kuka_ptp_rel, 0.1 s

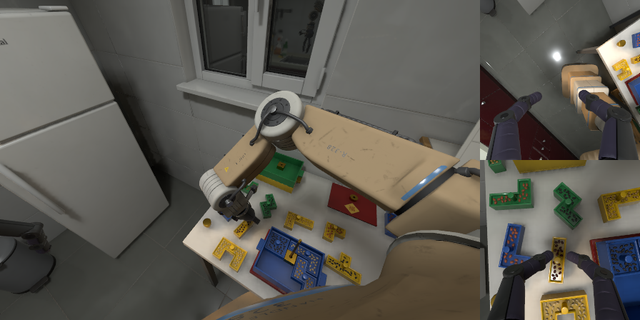R joints 92 -4 -134 94 -69 -9 -15, 369 -207 886, 18 -36 -91, -91 -41 -2, 21, tips 0 -19 146, 0 18 146. L joints 130 38 -107 116 -84 31 -105, 341 266 1165, 0 0 -100, 0 -100 0, 59, tips 0 38 146, 0 -38 146. Torso joints 602. Base. Head -26 43. Camera 92 -34 1477, 66 -32 -68, -44 -90 0

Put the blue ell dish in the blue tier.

R: PTP_REL {A1 -1.82, A2 -0.48, A3 1.96, A4 -6.90, A5 -0.32, A6 -0.26, A7 -10.10}
R: GRIP(20.2)
L: PTP_REL {A1 0.23, A2 -0.03, A3 0.05, A4 -0.13, A5 -0.16, A6 0.26, A7 -0.14}
L: GRIP(59.8)
SET_torso({t1 -1.6})
